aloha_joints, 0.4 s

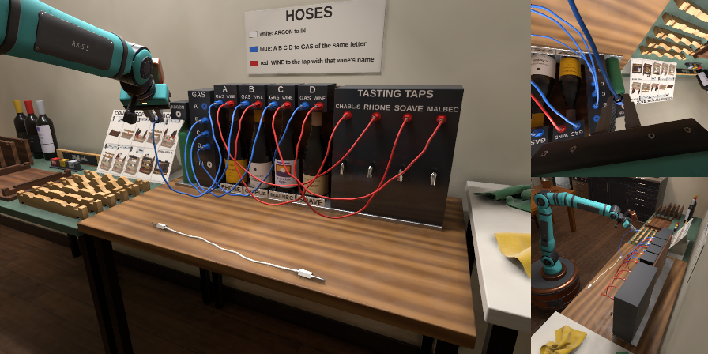R joints -17 4 96 16 31 -21, 817 267 294, 68 36 -64, -47 88 1, 15. Camera 99 -403 427, 86 41 -32, 42 -91 -3
[-0.299, 0.063, 1.681, 0.284, 0.548, -0.360, 0.13]

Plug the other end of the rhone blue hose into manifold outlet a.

[-0.341, 0.167, 1.510, -0.265, 0.606, 0.340, 0.00]
